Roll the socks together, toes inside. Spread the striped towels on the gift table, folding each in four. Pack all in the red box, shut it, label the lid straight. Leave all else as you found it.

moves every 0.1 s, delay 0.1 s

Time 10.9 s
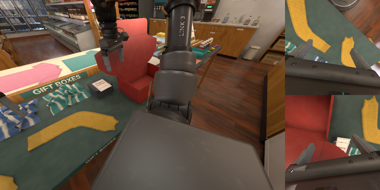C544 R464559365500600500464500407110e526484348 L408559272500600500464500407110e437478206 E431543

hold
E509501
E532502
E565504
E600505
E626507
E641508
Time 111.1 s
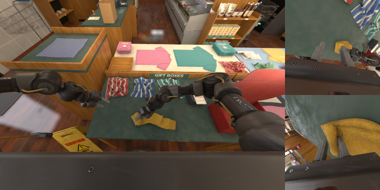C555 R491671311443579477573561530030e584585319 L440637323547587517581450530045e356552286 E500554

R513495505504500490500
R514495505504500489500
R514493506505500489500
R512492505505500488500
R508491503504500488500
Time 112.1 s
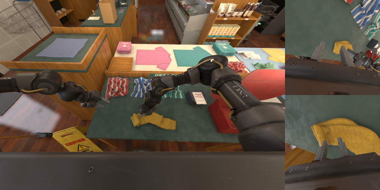C555 R500664315475596490589527536030e571568325 L440637323547587517581450530045e356552286 E500554

R498492499503500494500
R499496499
hold
R501500500500500499500
hold
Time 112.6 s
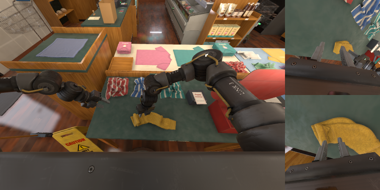C555 R499661315483598494591518537030e564563326 L440637323547587517581450530045e356552286 E500554

hold
R494500498500500499534
R488500496501500498500
R483501494501500497500
R480503493502500496500e469497498
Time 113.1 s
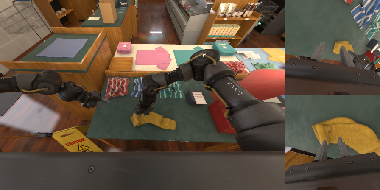C555 R497661314485599494591516537037e560563326 L439637323547587517581450530045e355552286 E500554

R480505493502500496500
R482506493502500495500
R487507495502500494500
R489510496503500492500
R492515497504500490500
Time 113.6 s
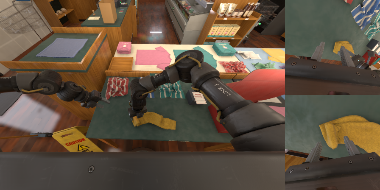C555 R488663311493600497592507538064e545564324 L440637323547587517581450530045e356552286 E500554

R494519497505500489500e464517486
R497521498504500492500e477524488
R499521499502500495500e488522491
R501517501501500498500
R501512500
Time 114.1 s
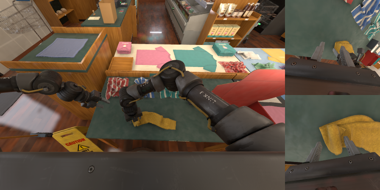C555 R486672310508600503592492538064e532572319 L440637323547587517581450530045e356552286 E500554

hold
R500502499
hold
hold
hold
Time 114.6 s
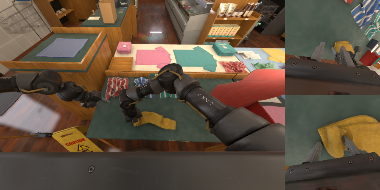C555 R486675310508600503592491538064e530574318 L440637323547587517581450530045e356552286 E500554

R500500500500500500497
hold
R500500500
R500500500500500500497
hold
R501500500500500500497
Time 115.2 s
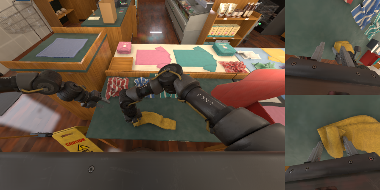C555 R486675310508600503592491538058e530574318 L440637323547587517581450530045e356552286 E500554

hold
R500500500500500500497
hold
R500500500500500500497
hold
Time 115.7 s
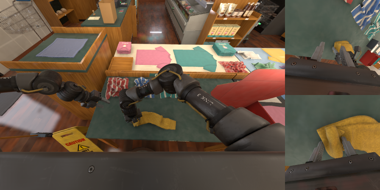C555 R486675310508600503592491538052e530574318 L440637323547587517581450530045e356552286 E500554

R500500500500500500497
hold
R500500500500500500497
hold
R501500500500500500497
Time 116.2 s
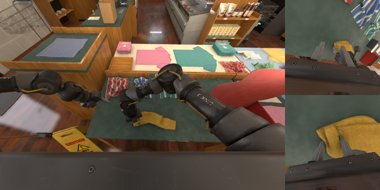C555 R486676310508600503592491538043e530574318 L440637323547587517581450530045e356552286 E500554

hold
R500500500500500500497
hold
R500500499500500500497
hold
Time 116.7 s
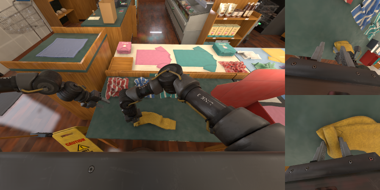C555 R486676310508600503592491538034e530574318 L440637323547587517581450530045e356552286 E500554

R500500500500500500497
hold
R500500500500500500497
hold
R500500500500500500497
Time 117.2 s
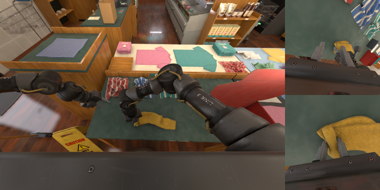C555 R486676310508600503592491538028e530574318 L440637323547587517581450530045e356552286 E500554

hold
R500500500500500500497
hold
R500500500500500500497
hold
